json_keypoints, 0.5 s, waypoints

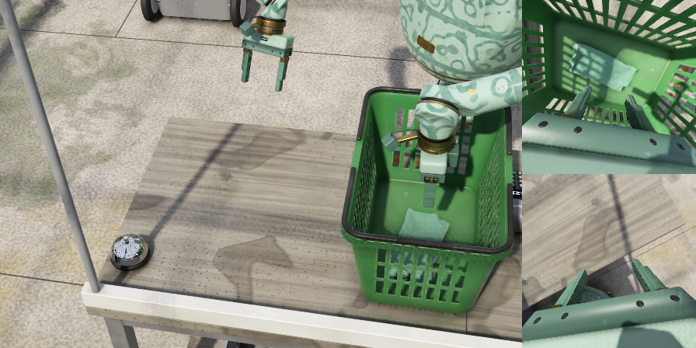R 524 -151 123, 37 22 -90, 49 -87 -1, 79. L 471 377 160, -1 0 -100, -69 -72 1, 60. Camera 1307 1166 1301, -36 -62 -70, -84 54 -5
{"right": {"points": [478.9, -176.3, 231.5, 499.6, -107.1, 123.6, 547.9, -194.0, 122.9]}, "left": {"points": [472.6, 377.3, 279.6, 443.6, 348.5, 159.9, 499.0, 406.3, 159.3]}}

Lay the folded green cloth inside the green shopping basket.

{"right": {"points": [479.6, -176.2, 231.0, 500.2, -106.9, 123.1, 548.5, -193.9, 122.3]}, "left": {"points": [425.0, 330.5, 174.3, 409.6, 304.3, 53.9, 461.1, 342.3, 56.1]}}
